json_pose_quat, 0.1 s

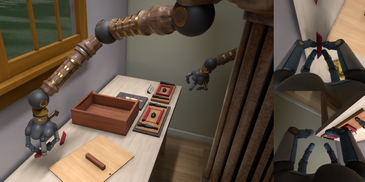R 684 -384 144, 56 -13 -82, 73 54 41, 60, tips 0 -40 179, 40 0 179, 0 40 179, -39 0 179. L 454 715 104, 7 7 -99, -2 -100 -7, 27, tips 0 24 179, 24 0 178, 1 -22 178, -23 1 179. Base. Camera -463 712 867, 78 -42 -46, -45 -89 5
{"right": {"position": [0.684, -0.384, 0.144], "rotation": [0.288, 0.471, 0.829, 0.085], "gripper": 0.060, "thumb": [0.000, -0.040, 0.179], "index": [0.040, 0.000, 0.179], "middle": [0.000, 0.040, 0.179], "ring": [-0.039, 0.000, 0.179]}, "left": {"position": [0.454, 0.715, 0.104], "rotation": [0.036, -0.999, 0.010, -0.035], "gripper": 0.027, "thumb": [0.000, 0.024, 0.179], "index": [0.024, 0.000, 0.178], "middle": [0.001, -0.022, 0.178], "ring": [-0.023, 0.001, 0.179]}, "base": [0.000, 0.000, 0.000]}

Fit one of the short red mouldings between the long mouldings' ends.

{"right": {"position": [0.683, -0.384, 0.144], "ring": [-0.040, 0.000, 0.179]}, "left": {"position": [0.437, 0.672, 0.145], "rotation": [0.030, -0.997, 0.062, -0.029], "gripper": 0.012, "thumb": [0.000, 0.023, 0.178], "index": [0.021, 0.001, 0.177], "middle": [0.000, -0.018, 0.177], "ring": [-0.018, 0.000, 0.177]}}
